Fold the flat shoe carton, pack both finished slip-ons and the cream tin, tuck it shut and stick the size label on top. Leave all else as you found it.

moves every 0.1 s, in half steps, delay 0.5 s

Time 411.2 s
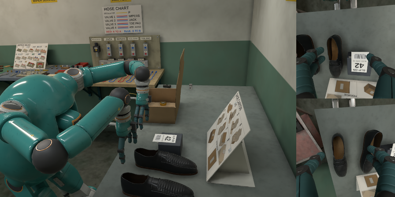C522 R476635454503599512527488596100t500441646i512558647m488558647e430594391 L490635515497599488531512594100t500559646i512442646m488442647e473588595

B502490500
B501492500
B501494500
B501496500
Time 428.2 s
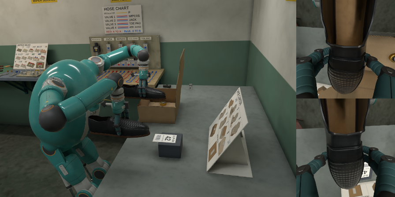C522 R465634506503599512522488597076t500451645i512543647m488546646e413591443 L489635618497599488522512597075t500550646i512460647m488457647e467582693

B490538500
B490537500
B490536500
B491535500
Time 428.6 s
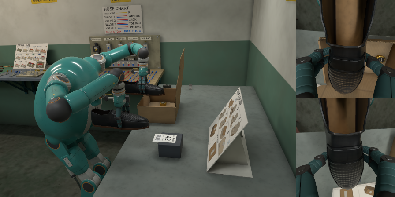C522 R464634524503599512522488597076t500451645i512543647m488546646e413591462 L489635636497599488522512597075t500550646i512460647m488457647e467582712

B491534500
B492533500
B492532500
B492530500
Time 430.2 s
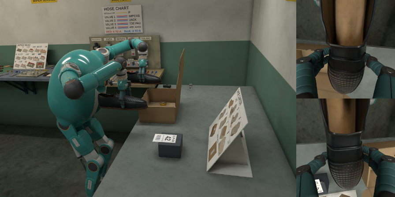C522 R463634582503599512522488597076t500451645i512543647m488546646e411591521 L487635693497599488522512597075t500550646i512460647m488457647e465582771

B498509500
B498506500
B499504500
hold
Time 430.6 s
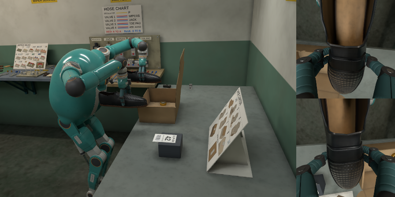C522 R462634588503599512522488597076t500451645i512543647m488546646e411591528 L486635700497599488522512597075t500550646i512460647m488457647e464582778

hold
hold
hold
hold
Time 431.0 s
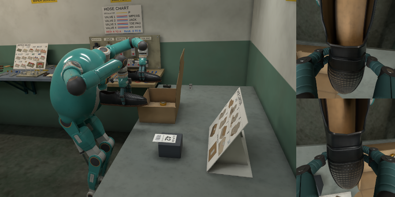C522 R462634592503599511522488597076t500451645i512543647m488546646e411591531 L486635703497599488522513597075t500550646i512460647m488457647e464582781

hold
hold
R512498509500512500500
R528498519500526500500
R546498532500542500500
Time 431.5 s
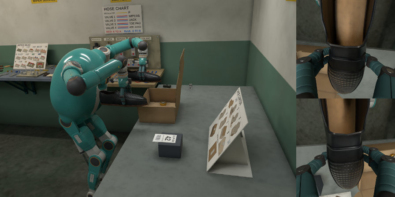C522 R462634592503599512522488597076t500451645i512543647m488546646e411591531 L486635703497599488522512597075t500550646i512460647m488457647e464582781

R558498541500554500500
R567498547498562500500
R571498548498566500500
R571498548500568500500
R572498551500568498500
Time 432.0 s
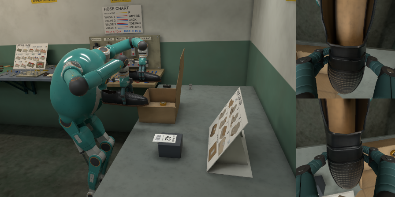C522 R465634594504599511531488594076t500451645i512543647m488546646e414592533 L486635703497599488522512597075t500550646i512460647m488457647e464582781

R572498551500566498500
R572498551500566498500
R576500553500566498500
R581500557504564499500
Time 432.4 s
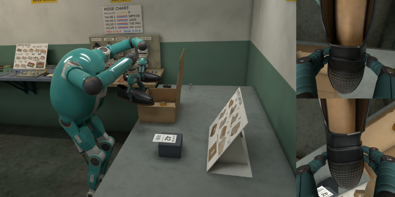C522 R482635604508599508574489566076t500451645i512543647m488546646e434596545 L487635703497599488522512597075t500550646i512460647m488457647e464582781

R588500561511556498500
R594504562517544496500
R594508560524532495500
R586516554529522493500
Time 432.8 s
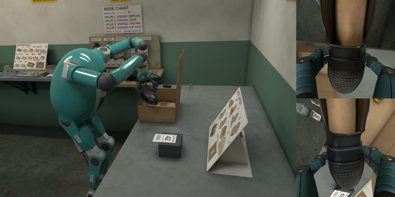C522 R498635615511599503597488521076t500451645i512543647m488546646e448596559 L487635703497599488522512597075t500550646i512460647m488457647e464582781

R553538529533512490500e499536506
R520564501533504490500e476558461
R503572486527500492500
R497570485515500496500
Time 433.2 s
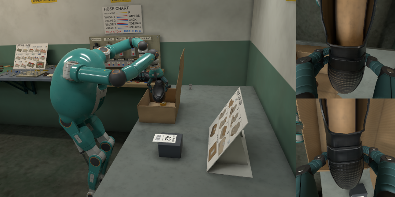C522 R515636627513599506598488484076t500451645i512543647m488546646e457597573 L487635703497599488522512597075t500550646i512460647m488457647e464582781

R498564491503500497500
R499564498492498500500
R499556504478498505500
R502548511469500509500
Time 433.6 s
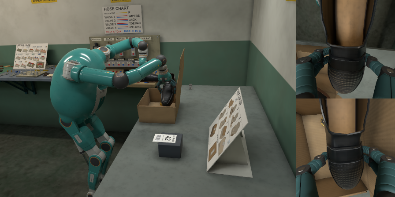C522 R528647634520594528595489470076t500451645i512543647m488546646e456608575 L487635703497599488522512597075t500550646i512460647m488457647e464582781

R503542513467500508500
R503536511469500507500
R502528509474500504500
R502524507479500503500
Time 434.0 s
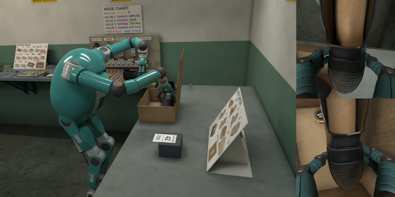C522 R528661632520594529595489471076t500451645i512543647m488546646e454614574 L487635703497599488522512597075t500550646i512460647m488457647e464581781

hold
R500504500
R500504500500500502500
hold
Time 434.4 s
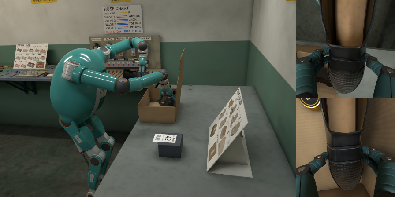C522 R528671634514599507596488473076t500451645i512543647m488546646e459613587 L487635703497599488522512597075t500550646i512460647m488457647e464581781

R500504500500500500500
hold
hold
R500506500t500520499i500485498m500484499
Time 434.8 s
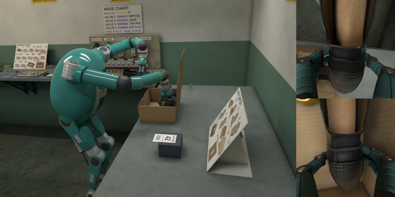C522 R528673635512599497596487474076t500451645i512543647m488545646e461612594 L486635703497599488522512597075t500550646i512460647m488457647e464582781

Rt500507500i500495500m500495500
Rt500499500i500501500m500501500
Rt500498500i500502500m500502500
Rt500497500i500503500m500504500
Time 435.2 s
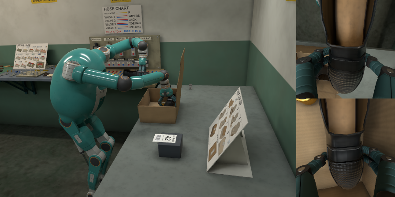C522 R529673635512599497596487474078t500450645i512544646m488546646e461612594 L486635703497599488522512597075t500550646i512460647m488457647e464582781

R500506500t500496500i500504500m500505500
Ri500504500m500505500
Rt500499500i500504500m500505500
Ri500504500
Rm500504499
R500500498i500503500
R500482498
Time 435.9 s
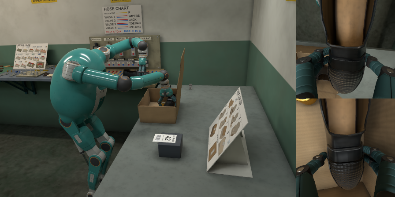C522 R528674635513599496596487474084t500446645i512546647m488549647e461612594 L486635703497599488522512597075t500550646i512460647m488457647e464582781

R500458498i500505500m500504500
R500434500i500505500e508460492
R500418500t500501500i500505499m500503500
R500406498i500501500m500499500
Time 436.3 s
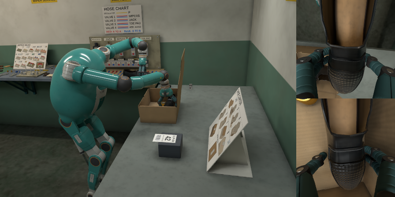C522 R528674635513599496596487474086t500446645i512549647m488551646e461612594 L486635703497599488522512597075t500550646i512460647m488457647e464582781

R498400500i500498500m500498500
R498392500m500497500
R496394493500496502500t500503500i500496500m500495500
R472434464497472503500i500498500m500497500
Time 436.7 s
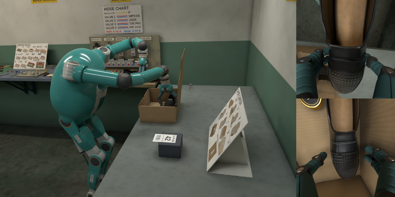C522 R529663635512599497596487474090t500446645i512553647m488554646e462607592 L487635703497599488522512597075t500550646i512460647m488457647e464582781

R445482431497446505500t500510500i500493500m500493500e474496405
R433502412497434505500t500503500i500495500m500496500
R431502411499432506500i500495500m500494500
R430502415498430508500t500499500i500496500
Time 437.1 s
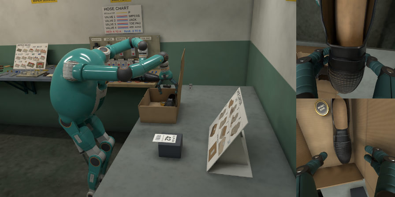C522 R528640635512599497596488475088t500447645i512552647m488552646e463596592 L487635703497599488522512597075t500550646i512460647m488457647e464582781

R430502415496430507500t500501500i500495500m500495500
R433502414497432505500t500503500i500495500
R433502414497432505500t500504500i500495500m500495500 L500498498500502500500
R433502414496432507500t500504500i500496500m500496500 L505498487500512500500
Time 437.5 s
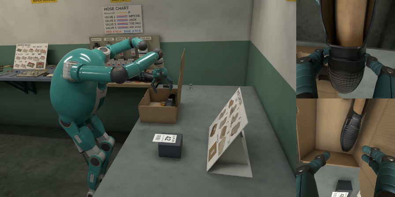C522 R517635620511599499598490514076t500454645i512546647m488546646e458593575 L487635703497599488522512597075t500550646i512460647m488457647e464582781

R434502416496434507500t500505500i500495500m500495500 L511498472500526500500
R439502421499436506500t500505500i500496500m500496500e429486444 L518498453500542498500
R445502429499444506500t500505500i500496500m500496500e435482455 L521498437500554498500
R458500444497458505500t500505500 L525498430500562500500
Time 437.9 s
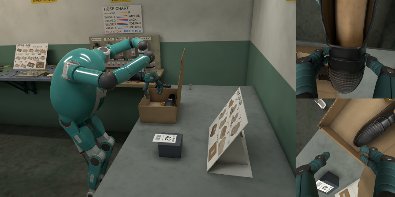C522 R502635601507600501578494562070t500454645i512542647m488542646e445595555 L487635703497599488522513597075t500550646i512460647m488457647e464582781

R474500465497470503500i500497500m500497500 L528500427500566500500
R487502485500484502500t500509499i500493499m500493499 L528502427498566500500
Rt500502500i500498500m500498500 L527498424499566498500
Ri500501500m500501500 L527498424499568498500
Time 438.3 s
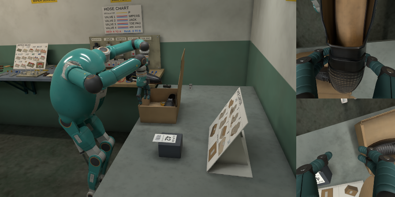C522 R486635582501600501535499594059t500460645i512536647m488536646e426592538 L490635693494599489550512586075t500550646i512460647m488457647e474586772

Rt500497501m500503501 L525500422500568498500
L526500412504566499500e526496387
Rt500499500 L523504398510562500500e518486366
L516512391521552499500e505470343
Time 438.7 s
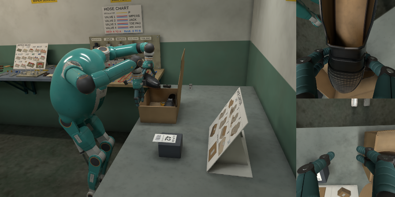C522 R482635577500600500521500598047t500467645i512531646m488531646e421591536 L496635677489599494585512550075t500550646i512460647m488457647e485590752

L508524393532536497500e486462330
L501542420536520496500e473476347
L498564456534508494500e469510383
L497572477526502494500e472532421
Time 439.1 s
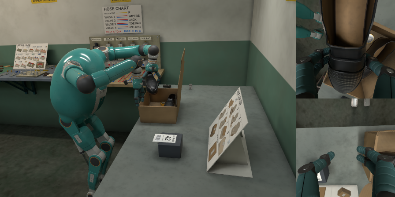C522 R482635577500600500521500598052t500465646i512534646m488534647e421591536 L501636661487599503599512509075t500550646i512460647m488457647e489591735

L497570487514500495500e481538452
L498572493500500498500e495540486
L499564496490500500500e505534514
L499558504477500503500e519530548
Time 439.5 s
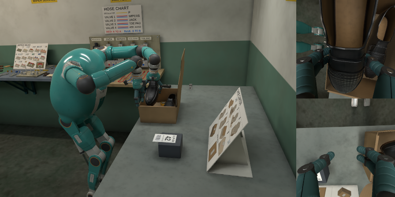C522 R482635577500600500521500598052t500465645i512534646m488534647e422591536 L502643642491595529598513488075t500550646i512460646m488457647e487586700

L501546513466500504500
L503540515466498506500
L501536513470498505500e515538574
L502530509474500504500
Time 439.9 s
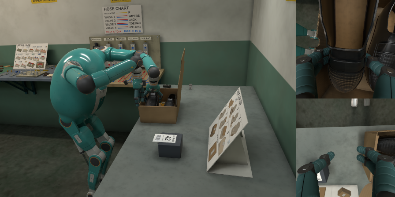C522 R482635577500600500521500598052t500465645i512534646m488534647e421591536 L502659639493593537599512489075t500550646i512460646m488457647e483594688

L500526508479500503500
L499512504487500501500
hold
hold
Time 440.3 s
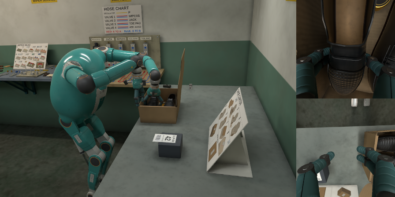C522 R482635577500600500521500598052t500465645i512534646m488534647e421591536 L502670641490598515598512486075t500550646i512460647m488457647e487600701

hold
hold
L498506501t500486499i500511499m500511499
Lt500499500i500500501m500500501
